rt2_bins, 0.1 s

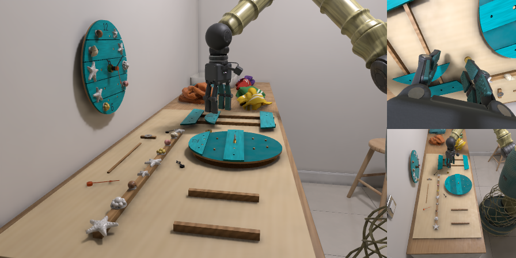R 625 -325 94, -1 1 -100, 75 66 0, 58. Base. Camera 775 708 317, -6 -96 -28, -100 6 -1

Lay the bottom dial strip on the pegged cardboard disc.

0 129 116 128 128 128 98 122 128 128 128
